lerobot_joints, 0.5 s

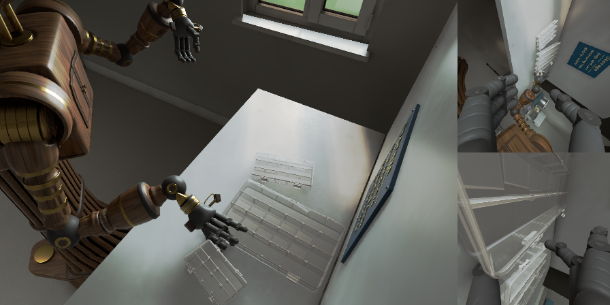R joints -9 17 116 -35 -73 54, 509 -469 38, 54 -69 -48, 39 -30 87, 36, tips 0 -28 145, 23 96 135, 0 26 147, -23 96 135. L joints 31 33 110 -87 99 -17, 532 193 290, 14 -82 -55, 46 -44 77, 54, tips 0 37 145, 23 -35 146, 0 -35 146, -23 -35 146. Torso joints 786. Camera 413 -896 945, 16 65 -75, 97 -23 0
{"right_j1.pos": -9.0, "right_j2.pos": 17.3, "right_j3.pos": 115.9, "right_j4.pos": -34.8, "right_j5.pos": -72.7, "right_j6.pos": 53.6, "right_grip.pos": 29, "right_thumb_x.pos": 0.0, "right_thumb_y.pos": -28.0, "right_thumb_z.pos": 145.0, "right_index_x.pos": 23.0, "right_index_y.pos": 95.7, "right_index_z.pos": 135.1, "right_middle_x.pos": 0.0, "right_middle_y.pos": 25.9, "right_middle_z.pos": 146.9, "right_ring_x.pos": -23.0, "right_ring_y.pos": 95.7, "right_ring_z.pos": 135.1, "left_j1.pos": 31.0, "left_j2.pos": 32.8, "left_j3.pos": 109.6, "left_j4.pos": -87.2, "left_j5.pos": 99.1, "left_j6.pos": -16.6, "left_grip.pos": 43, "left_thumb_x.pos": 0.0, "left_thumb_y.pos": 36.7, "left_thumb_z.pos": 144.9, "left_index_x.pos": 23.0, "left_index_y.pos": -34.6, "left_index_z.pos": 146.4, "left_middle_x.pos": 0.0, "left_middle_y.pos": -34.6, "left_middle_z.pos": 146.4, "left_ring_x.pos": -23.0, "left_ring_y.pos": -34.6, "left_ring_z.pos": 146.4, "t1.pos": 785.9}

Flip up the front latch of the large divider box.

{"right_j1.pos": -10.4, "right_j2.pos": 18.0, "right_j3.pos": 116.2, "right_j4.pos": -33.3, "right_j5.pos": -67.3, "right_j6.pos": 38.8, "right_grip.pos": 34, "right_thumb_x.pos": 0.0, "right_thumb_y.pos": -31.2, "right_thumb_z.pos": 145.0, "right_index_x.pos": 23.0, "right_index_y.pos": 99.7, "right_index_z.pos": 131.5, "right_middle_x.pos": 0.0, "right_middle_y.pos": 29.4, "right_middle_z.pos": 146.9, "right_ring_x.pos": -23.0, "right_ring_y.pos": 99.7, "right_ring_z.pos": 131.5, "left_j1.pos": 30.9, "left_j2.pos": 32.8, "left_j3.pos": 109.7, "left_j4.pos": -87.2, "left_j5.pos": 99.1, "left_j6.pos": -16.6, "left_grip.pos": 43, "left_thumb_x.pos": 0.0, "left_thumb_y.pos": 36.6, "left_thumb_z.pos": 145.0, "left_index_x.pos": 23.0, "left_index_y.pos": -35.0, "left_index_z.pos": 146.4, "left_middle_x.pos": 0.0, "left_middle_y.pos": -35.0, "left_middle_z.pos": 146.4, "left_ring_x.pos": -23.0, "left_ring_y.pos": -35.0, "left_ring_z.pos": 146.4, "t1.pos": 785.9}
